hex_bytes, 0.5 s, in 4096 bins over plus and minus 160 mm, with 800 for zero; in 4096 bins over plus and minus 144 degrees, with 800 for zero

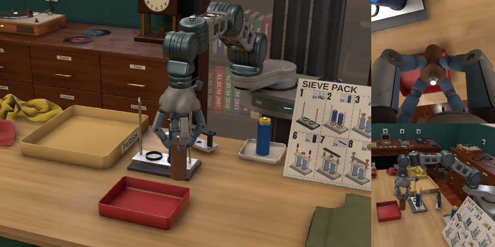R -11 612 1311, -1 100 -2, 23 -2 -97, 36, tips 0 -28 155, 28 0 156, 0 28 156, -27 0 156. Base. Camera 777, 0 39 92, 100 -1 0

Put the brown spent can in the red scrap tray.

66998B89F78D78D800DDB800800800800800800800800800800800800800800800
